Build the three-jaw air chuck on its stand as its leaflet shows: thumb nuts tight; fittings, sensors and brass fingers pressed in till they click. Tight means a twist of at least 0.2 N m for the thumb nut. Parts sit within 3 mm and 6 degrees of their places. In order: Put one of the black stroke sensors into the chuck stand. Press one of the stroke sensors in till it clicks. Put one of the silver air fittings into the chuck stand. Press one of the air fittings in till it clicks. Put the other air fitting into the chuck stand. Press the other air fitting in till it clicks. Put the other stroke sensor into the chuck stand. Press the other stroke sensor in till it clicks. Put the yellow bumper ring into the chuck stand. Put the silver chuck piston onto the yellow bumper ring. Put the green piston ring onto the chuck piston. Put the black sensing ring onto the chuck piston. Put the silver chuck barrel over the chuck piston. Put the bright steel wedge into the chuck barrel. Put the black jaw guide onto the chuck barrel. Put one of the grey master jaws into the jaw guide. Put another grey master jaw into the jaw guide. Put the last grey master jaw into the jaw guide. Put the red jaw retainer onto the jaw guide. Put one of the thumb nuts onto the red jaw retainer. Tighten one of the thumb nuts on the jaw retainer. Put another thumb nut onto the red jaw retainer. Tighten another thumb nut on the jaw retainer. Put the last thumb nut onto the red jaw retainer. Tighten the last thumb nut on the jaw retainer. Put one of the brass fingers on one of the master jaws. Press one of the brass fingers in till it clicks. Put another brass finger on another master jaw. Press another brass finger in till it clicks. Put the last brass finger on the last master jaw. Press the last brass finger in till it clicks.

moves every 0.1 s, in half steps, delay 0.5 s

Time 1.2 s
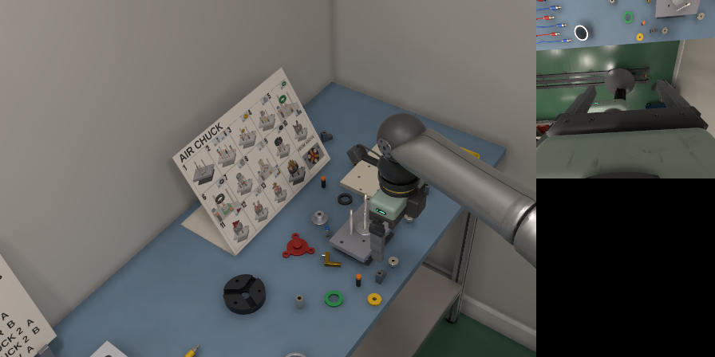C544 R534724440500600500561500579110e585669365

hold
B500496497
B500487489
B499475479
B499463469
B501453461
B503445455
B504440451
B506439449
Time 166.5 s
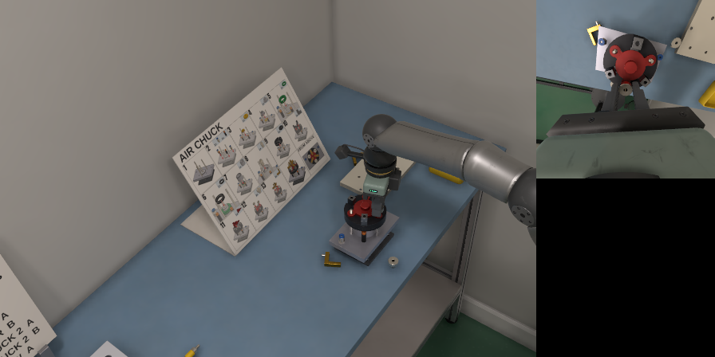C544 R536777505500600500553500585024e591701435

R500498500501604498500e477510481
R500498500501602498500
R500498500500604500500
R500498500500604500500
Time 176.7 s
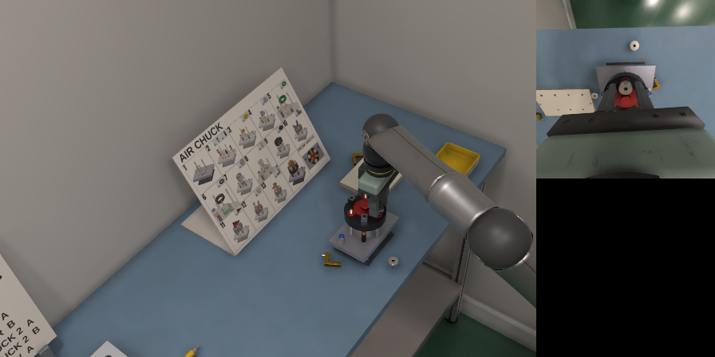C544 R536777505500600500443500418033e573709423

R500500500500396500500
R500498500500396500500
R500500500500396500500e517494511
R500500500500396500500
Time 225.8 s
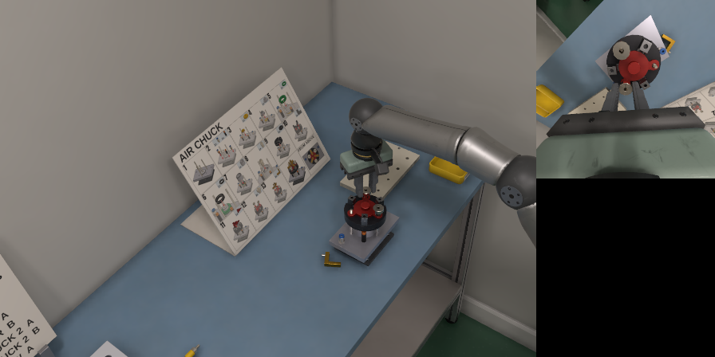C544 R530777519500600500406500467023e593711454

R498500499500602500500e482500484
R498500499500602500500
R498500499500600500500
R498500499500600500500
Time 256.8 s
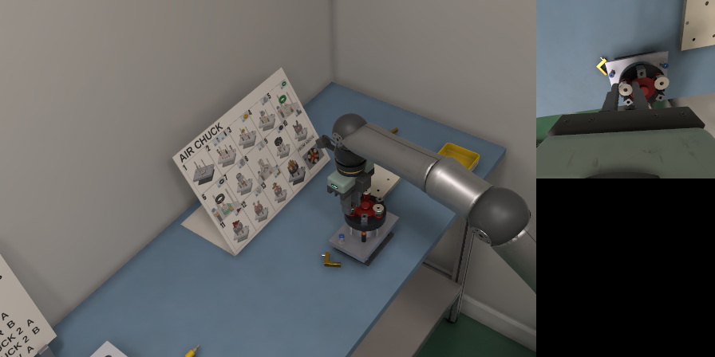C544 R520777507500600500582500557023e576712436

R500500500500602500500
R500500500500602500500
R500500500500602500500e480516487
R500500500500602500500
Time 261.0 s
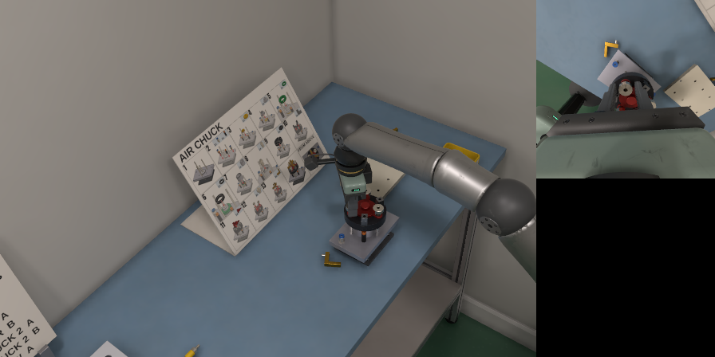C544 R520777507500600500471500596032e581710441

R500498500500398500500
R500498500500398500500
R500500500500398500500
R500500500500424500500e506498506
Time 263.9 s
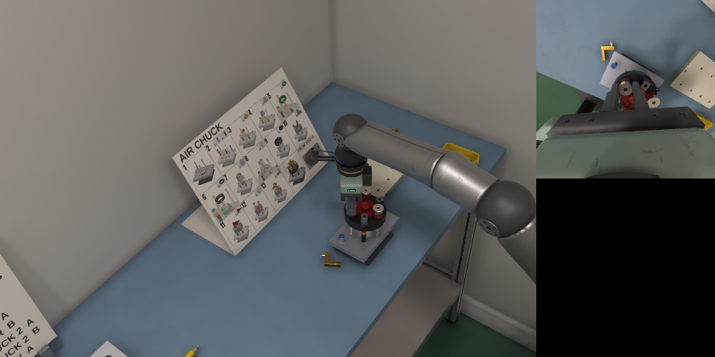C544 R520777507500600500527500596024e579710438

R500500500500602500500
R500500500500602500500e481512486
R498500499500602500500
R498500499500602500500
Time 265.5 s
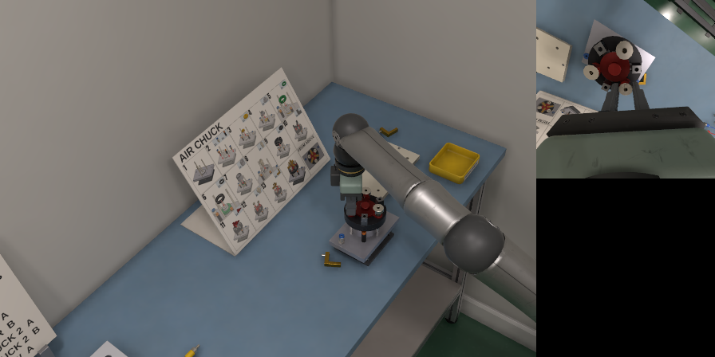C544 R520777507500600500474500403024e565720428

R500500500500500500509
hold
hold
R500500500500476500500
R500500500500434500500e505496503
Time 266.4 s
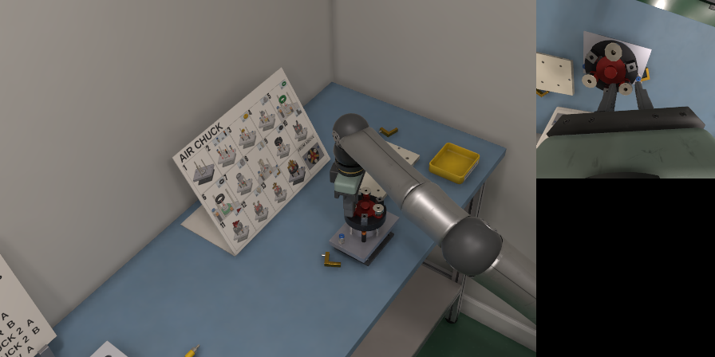C544 R520777507500600500468500405033e565720428

R500500500500398500500
R500500500500398500500
R500498500500398500500e514492508
R500500500500398500500
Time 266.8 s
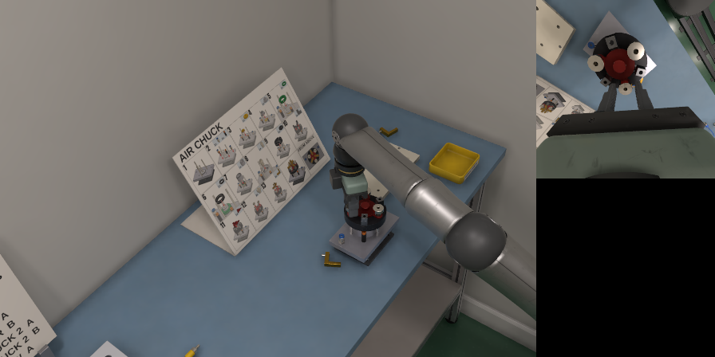C544 R520777507500600500536500407033e568717430

R498500499500398500500
R500498500500398500500
R500500500500400500500
R500500500500400500500
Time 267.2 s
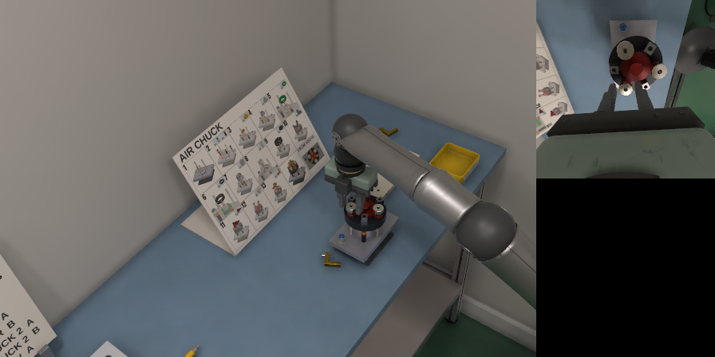C544 R520777507500600500592500460033e572714433

R500500500500398500500e511494509
R500500500500398500500
R500502500500398500500
R502500501500398500500
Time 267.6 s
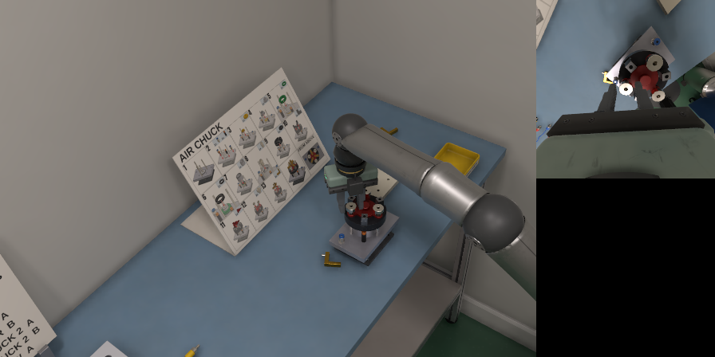C544 R520777507500600500593500537033e576712436

R500500500500398500500
R500500500500398500500
R500500500500400500500
R500500500500400500500e508498510
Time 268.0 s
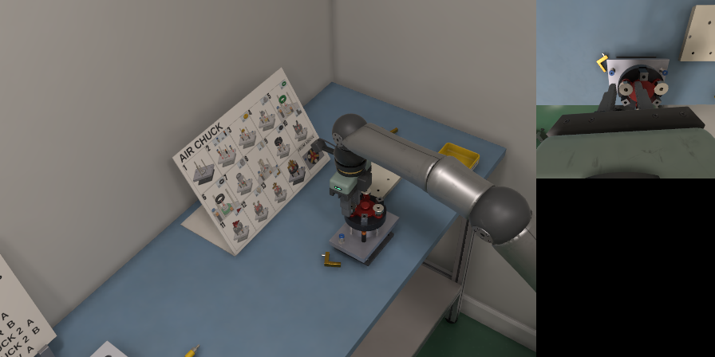C544 R520777507500600500539500592033e579711438

R500500500500398500500
R498500499500398500500
R500498500500398500500
R500498500500398500500
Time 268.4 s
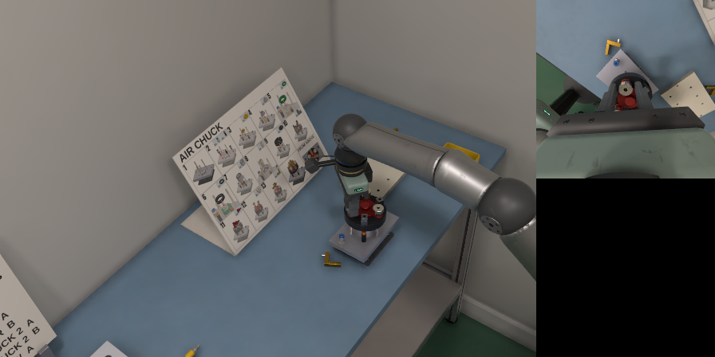C544 R520777507500600500462500593033e582709442

R500500500500400500500
R500500500500398500500
R500500500500422500500
R500500500500464500500
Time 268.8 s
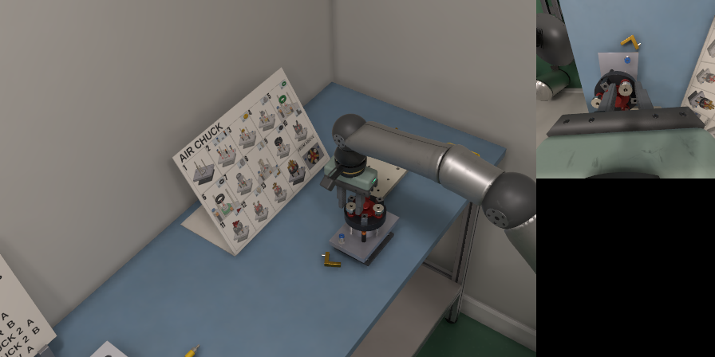C544 R520777507500600500408500538033e585709445

hold
R500500500
R500500500499502502480
Re496500495
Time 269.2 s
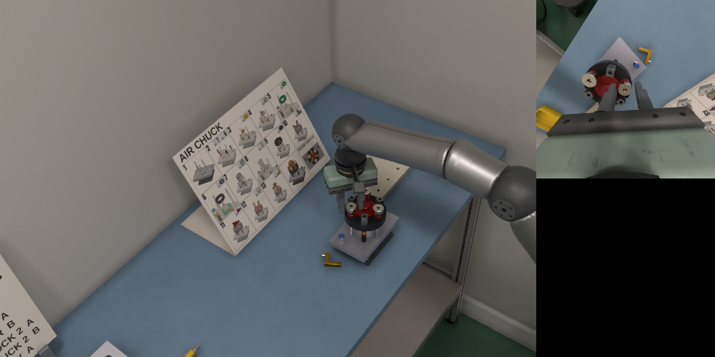C544 R520777507500600500407500464033e588709448

R498500499500500500500
hold
R500500500500524500500
R500500500500566500500
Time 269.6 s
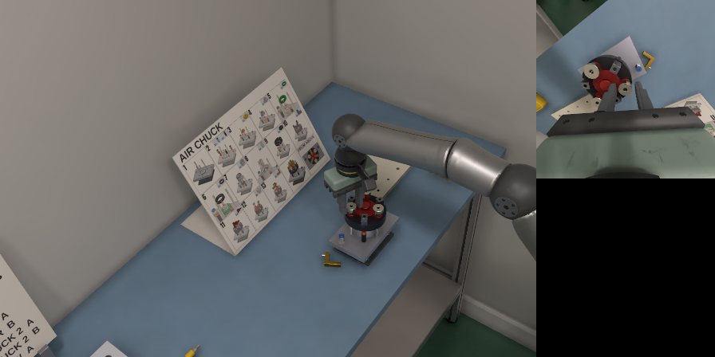C544 R520777507500600500410500456030e588709448

R500500500500592500500
R498500499500600500500
R498500499500602500500
R498500499500602500500
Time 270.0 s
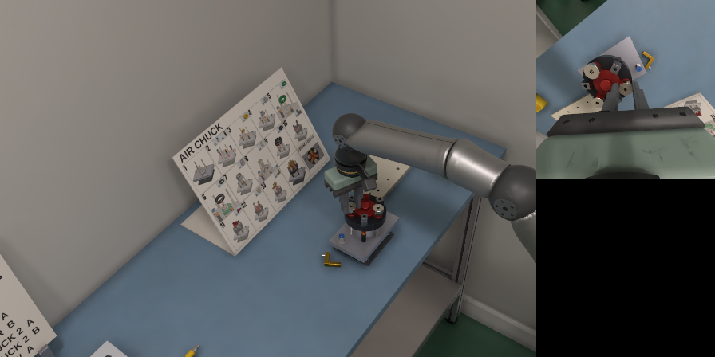C544 R520777507500600500409500458023e587709447

R498500499500602500500
R500500500500602500500e481504481
R498500499500602500500
R498500499500602500500
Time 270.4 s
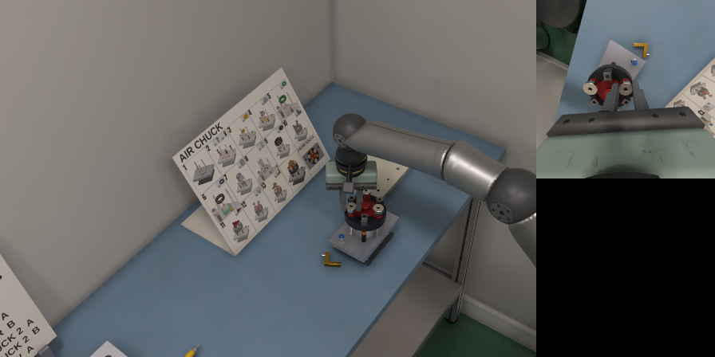C544 R520777507500600500404500527023e585709444

R498500499500600500500
R498500499500600500500
R498500499500602500500
R498500499500602500500
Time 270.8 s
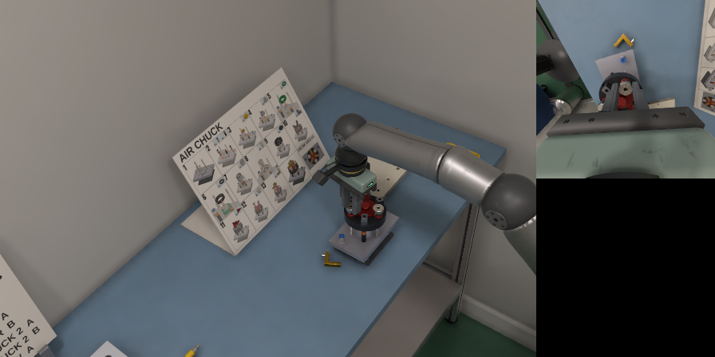C544 R520777507500600500451500587023e581710441

R498500499500602500500e479508485
R498500499500602500500
R498500499500602500500
R500500500500602500500
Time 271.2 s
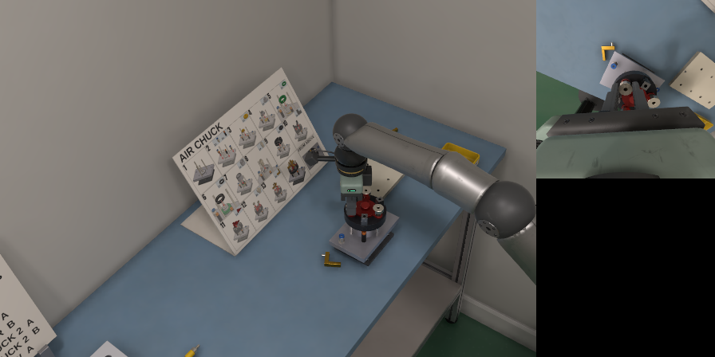C544 R520777507500600500527500596023e579711438

R500500500500600500500
R498500499500600500500
R498498499500602500500e480514487
R498498499500602500500
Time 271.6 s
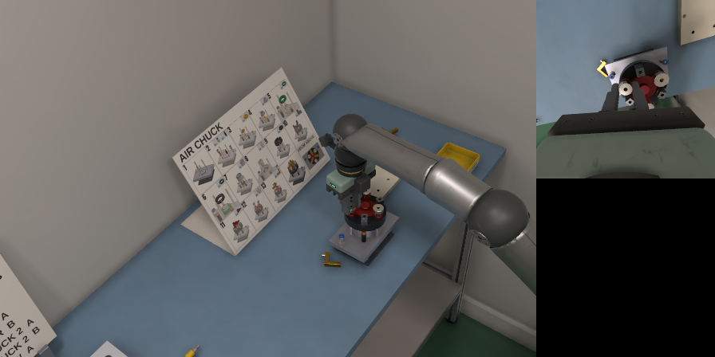C544 R520777507500600500588500548023e575712435

R500498500500602500500
R500498500500602500500
R500498500500602500500
R498498499500602500500e480516487
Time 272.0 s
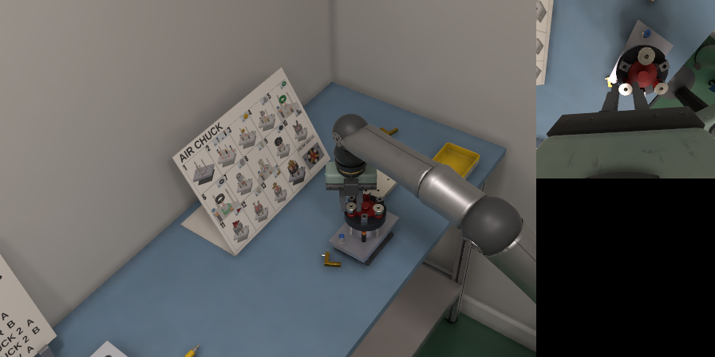C544 R520777507500600500596500472023e571715432

R498498499500602500500
R500498500500600500500
R500498500500578500500
R500498500500538500500
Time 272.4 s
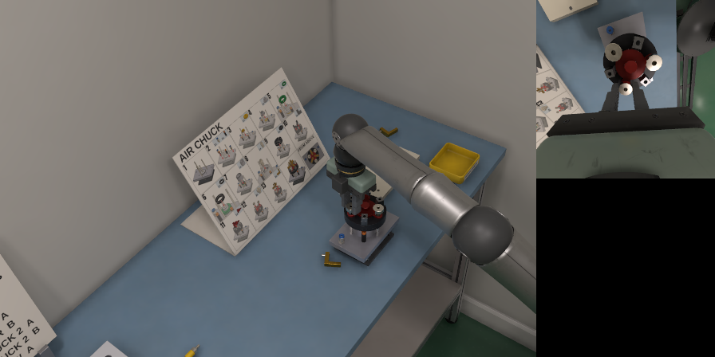C544 R520777507500600500548500412023e568717430

hold
hold
hold
hold
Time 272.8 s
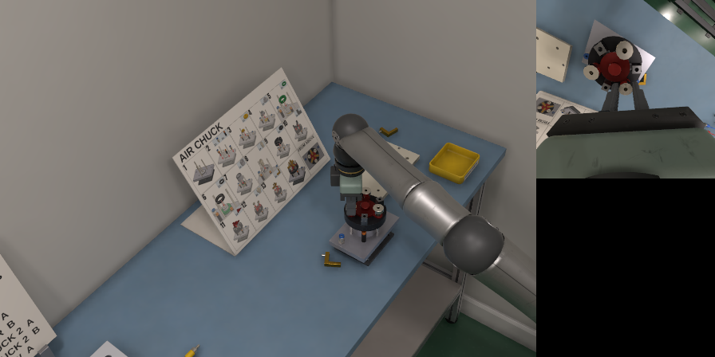C544 R520777507500600500474500403023e564720428

hold
R500496500
hold
hold
R500496500500500500510
R500496500500500500509
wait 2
R500502500500476500500
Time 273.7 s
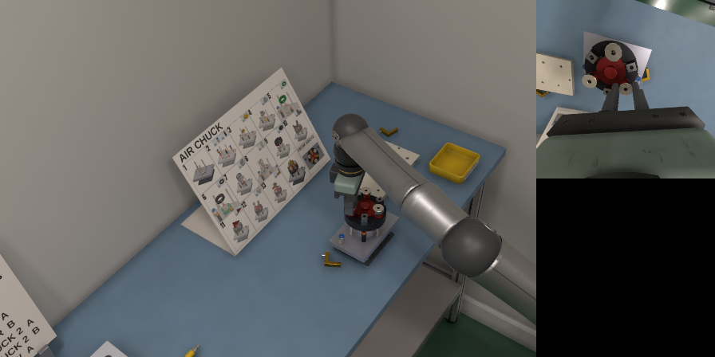C544 R520777507500600500465500406023e564720428

R500502500500434500500
R500500500500408500500e512490507
R500498500500400500500
R500500500500398500500
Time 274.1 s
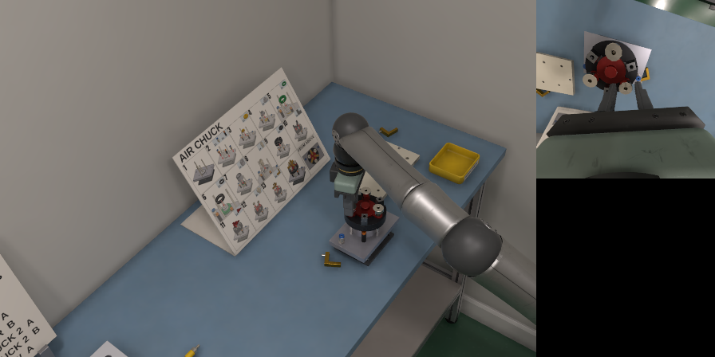C544 R520777507500600500465500406032e564720428

R502500501500398500500
R500500500500398500500
R498500499500398500500e511492509
R500498500500400500500
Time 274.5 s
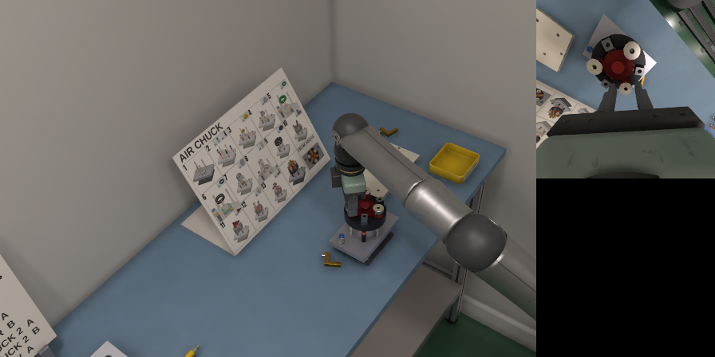C544 R520777507500600500527500404032e567718430

R500500500500398500500
R502500501500398500500
R500500500500400500500
R500500500500400500500
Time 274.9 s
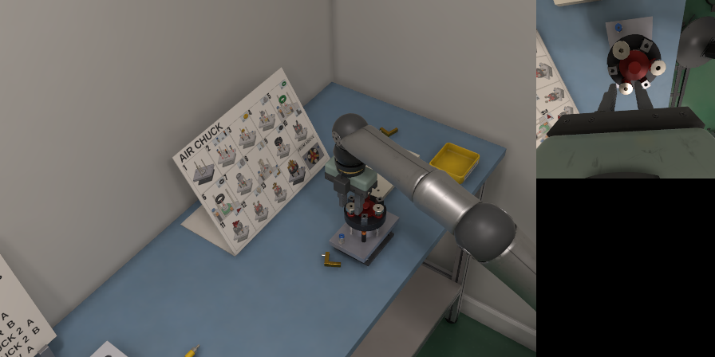C544 R520777507500600500588500452032e571715432

R500500500500398500500e511494512
R500500500500398500500
R500500500500398500500
R500498500500398500500
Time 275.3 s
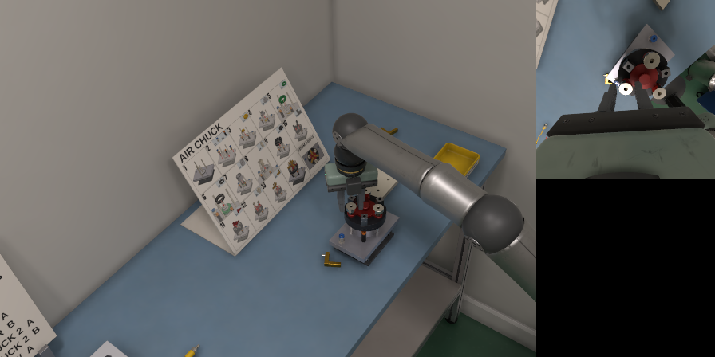C544 R520777507500600500596500528032e575712435

R500498500500398500500
R500500500500398500500
R500500500500398500500e509496508
R500500500500400500500
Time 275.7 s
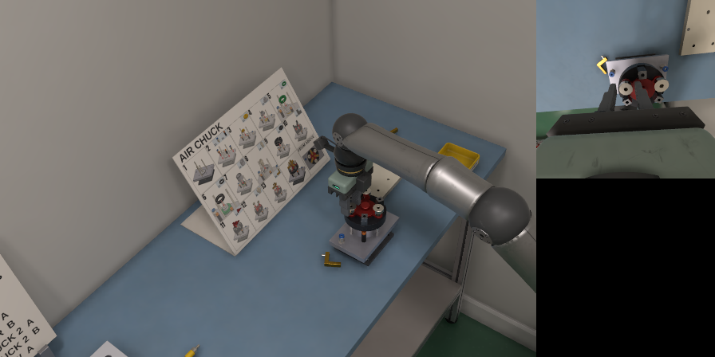C544 R520777507500600500548500588032e578711438

R500502500500400500500
R502500501500398500500
R500500500500398500500
R500500500500398500500
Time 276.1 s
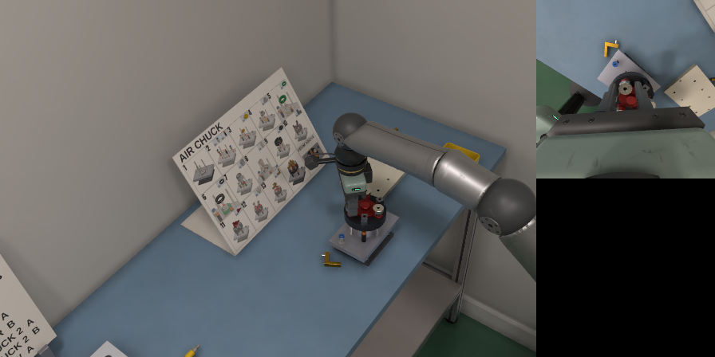C544 R520777507500600500471500596032e581710441

R500500500500400500500
R500498500502400501500
R500498500500398500500e509498508
R500500500500422500500
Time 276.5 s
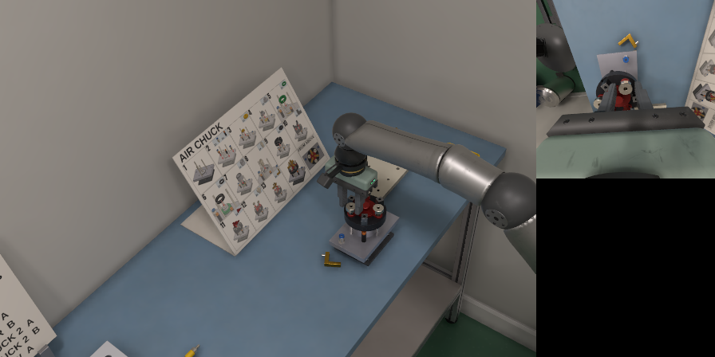C544 R520777507500600500412500547032e584709444

R498502499500464500500
hold
hold
R500500500500500500481
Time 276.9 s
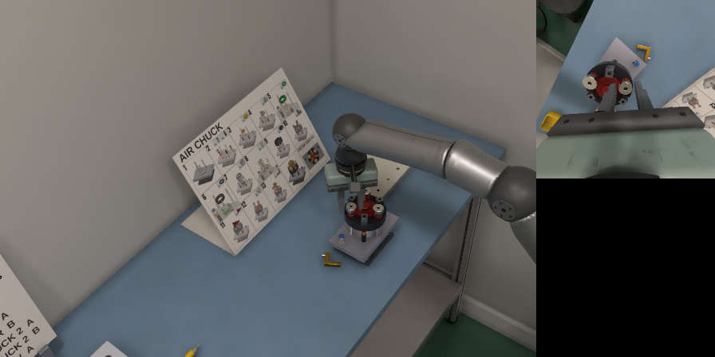C544 R521777507500600500404500471032e587709447

hold
hold
hold
R500500500500524500500
R500500500500564500500
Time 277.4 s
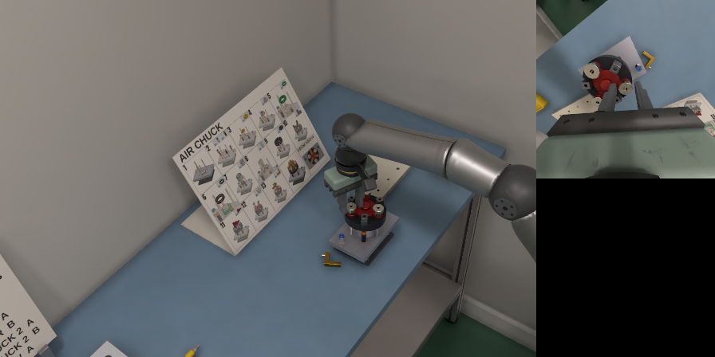C544 R520777507500600500410500456032e587709447

R500500500500592500500
R500500500500600500500
R500500500500600500500
R500500500500600500500
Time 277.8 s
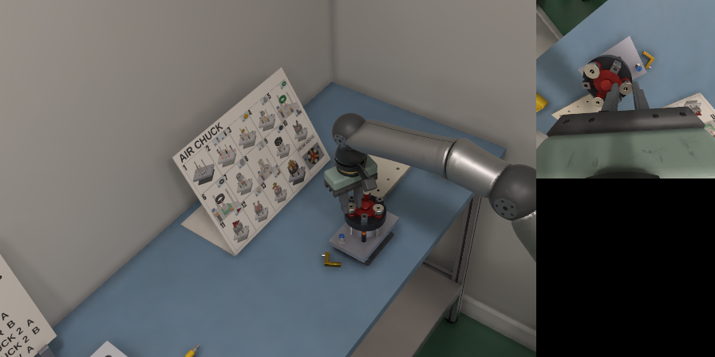C544 R520777507500600500409500458024e587709447

R500500500500600500500e483504482
R500500500500600500500
R500500500500600500500
R500500500500600500500
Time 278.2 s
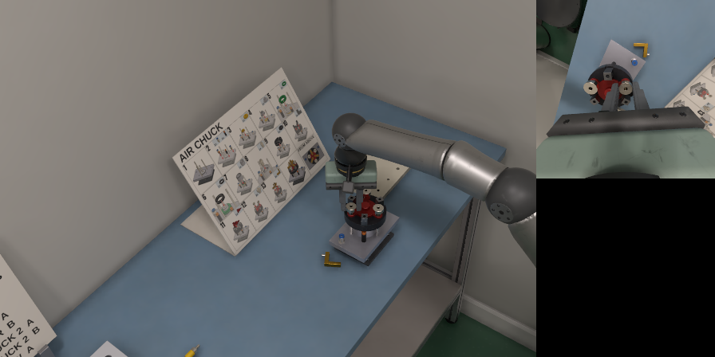C544 R520777507500600500403500526024e585709444

R500500500501600498500
R500500500501600498500
R500500500500600500500
R500500500502600501500e483506482
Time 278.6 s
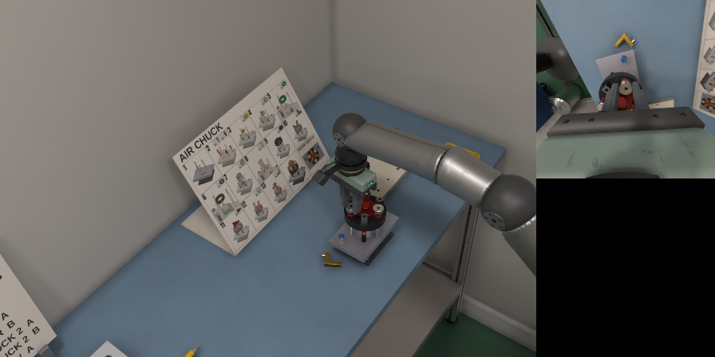C544 R520777507500600500449500586024e582710441

R500500500500600500500
R500500500500600500500
R500500500500600500500
R500500500500600500500
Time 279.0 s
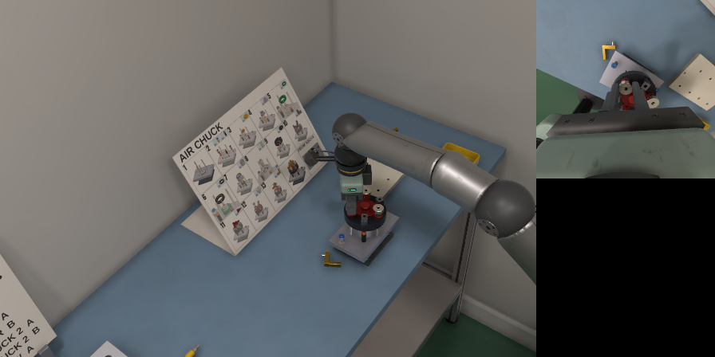C544 R520777507500600500524500597024e579711439

R500500500500600500500
R500500500500602500500e479512485
R500500500500594500500
R500500500500582500500
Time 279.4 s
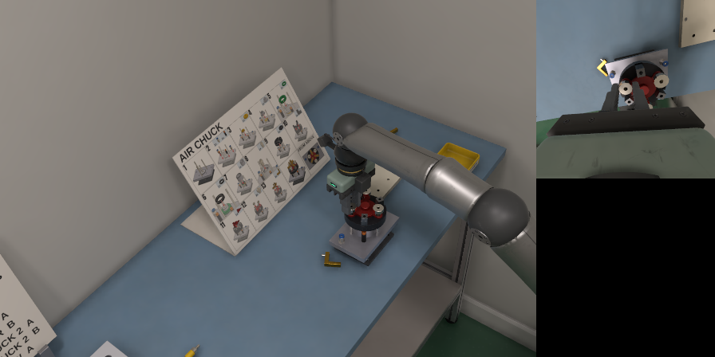C544 R520777507500600500585500553024e575712435

R500500500500576500500
R500500500500574500500
R500500500500574500500
R500500500500574500500
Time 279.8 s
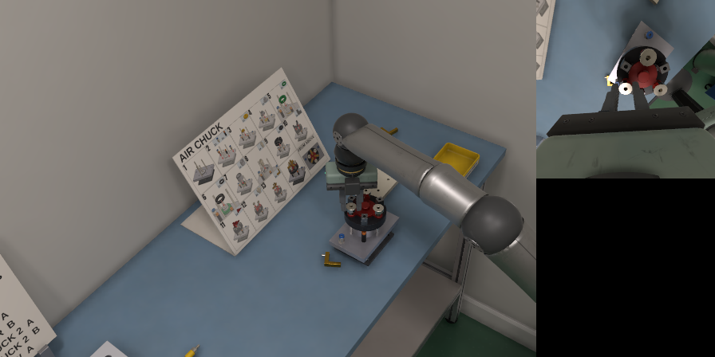C544 R520777507500600500598500479024e572714433

R500500500500574500500
R500500500500574500500e484514492
R500500500500572500500
R500500500500572500500
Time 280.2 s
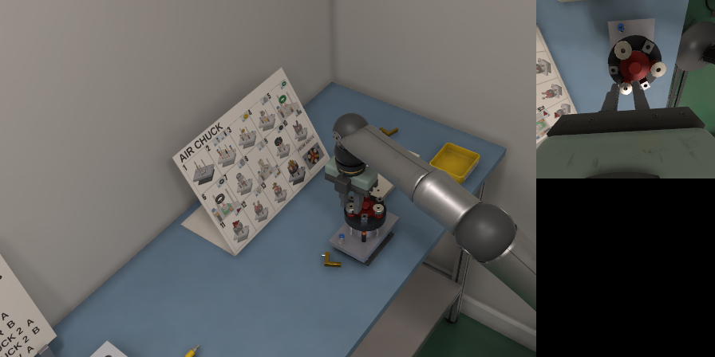C544 R520777507500600500570500429024e569716431

R500500500500558500500
R500500500500528500500
hold
hold
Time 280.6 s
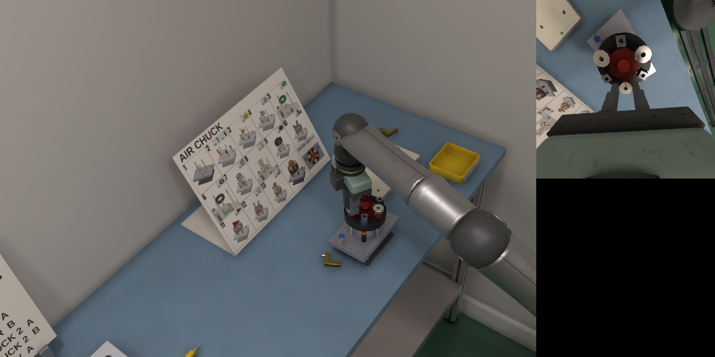C544 R520777507500600500522500402024e567718429

R500500500
hold
R500500500500516500500
R500500500500542500500
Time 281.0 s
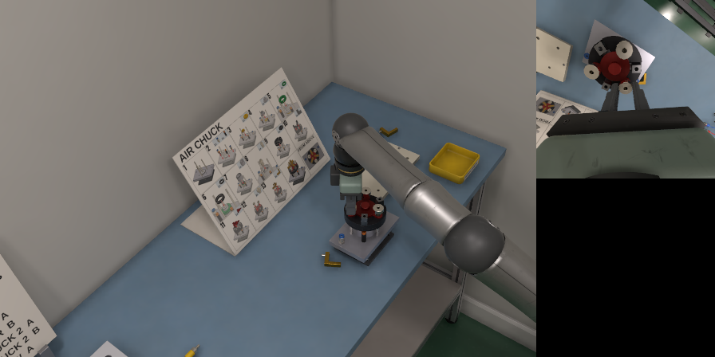C544 R520777507500600500490500401024e566719429

R500500500500544500500
R500500500500522500500
hold
hold
hold
